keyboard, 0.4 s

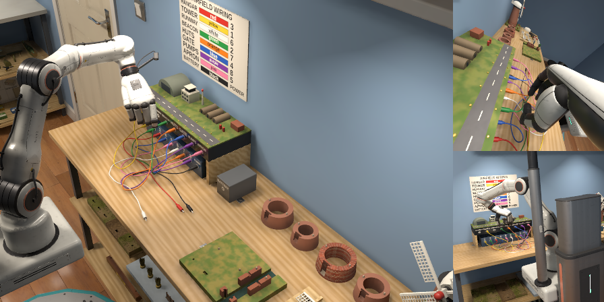R -270 1025 1585, 15 99 -2, 34 -7 -94, 11, tips 24 44 154, 25 90 156, 9 62 105, -14 58 92, -30 55 84. Base. Camera 1181, 0 59 81, 100 0 0

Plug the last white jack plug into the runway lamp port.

> r13 s75 i1 e16 l1 x1 ring 0 -1 2
